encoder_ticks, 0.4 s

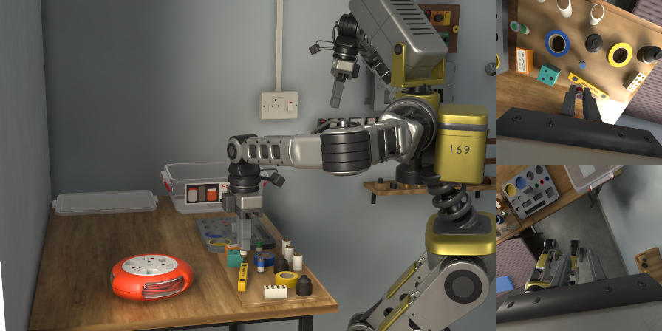R joints 127 57 -77 131 126 -103 66, 269 -181 323, 16 5 -99, 26 -96 0, 30. L joints 108 78 -116 117 -90 81 -108, 366 350 82, 0 0 -100, -56 83 0, 14. Torso joints 316. Base. Camera -58 1747 594, 28 -93 -23, -96 -29 1
3492,2691,1169,3534,3487,878,2799,30,3273,2932,733,3374,1020,2968,822,14,316,0,0,2048

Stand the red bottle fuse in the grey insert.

3492,2692,1170,3533,3488,878,2798,30,3251,2672,735,3304,1073,2904,999,12,316,0,0,2048
